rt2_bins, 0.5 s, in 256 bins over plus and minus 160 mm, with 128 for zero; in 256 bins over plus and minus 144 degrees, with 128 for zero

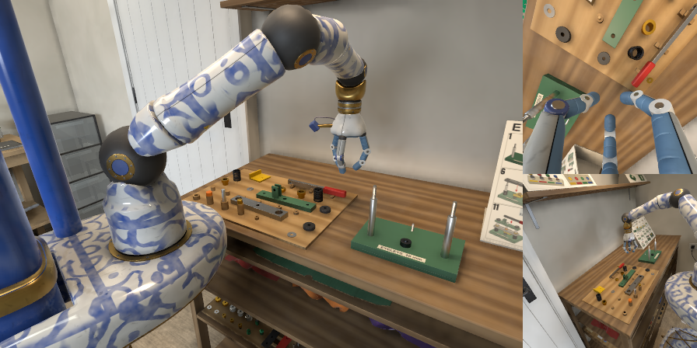R 590 -86 148, 0 0 -100, 97 26 0, 35, tips 0 -26 147, 22 13 147, -22 13 147. Base. Camera -104 -559 464, 59 72 -38, 76 -65 -6

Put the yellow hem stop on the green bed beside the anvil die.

0 136 223 110 128 128 101 191 128 128 128 128 128 128 128 128 128 128 128 128
